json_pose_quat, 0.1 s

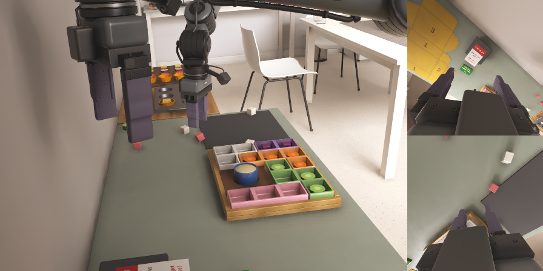R 115 -318 99, 3 -3 -100, -73 -68 0, 44. L 394 187 337, 5 4 -100, 22 -98 -3, 94. Base. Camera 462 658 517, -32 -86 -41, -93 37 -7
{"right": {"position": [0.115, -0.318, 0.099], "rotation": [0.009, 0.918, -0.397, 0.019], "gripper": 0.044}, "left": {"position": [0.394, 0.187, 0.337], "rotation": [0.018, -0.994, -0.108, -0.026], "gripper": 0.094}, "base": [0.000, 0.000, 0.000]}

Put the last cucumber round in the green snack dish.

{"right": {"position": [0.138, -0.365, 0.099], "rotation": [0.010, 0.934, -0.357, 0.026]}}
